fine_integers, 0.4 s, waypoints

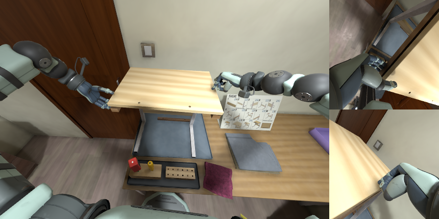R 553 -171 521, 23 41 -88, 81 42 41, 0, tips 18 37 67, 15 39 104, 5 37 62, -8 34 56. L 459 268 507, -1 -97 -24, -2 -23 97, 50, tips 12 -8 105, 17 -71 106, 3 -71 105, -10 -71 102. Base. Head 6 48. Camera 131 10 822, 67 6 -74, 10 -100 0
55320,-17113,52124,15065,26470,7631,0,1785,3686,6747,1472,3861,10397,499,3660,6217,-796,3395,5598,45914,26791,50660,18078,-294,62,5018,1233,-791,10486,1744,-7067,10559,312,-7071,10528,-1026,-7084,10184,0,0,0,968,8346

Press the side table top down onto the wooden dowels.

55283,-17194,51519,15124,26561,7536,0,1734,3740,6700,1467,3875,10312,498,3660,6207,-794,3396,5587,46955,28117,50950,18020,-317,70,5016,1231,-793,10486,1748,-7077,10560,343,-7002,10597,-1022,-7091,10179,18,-8,-1,968,8346
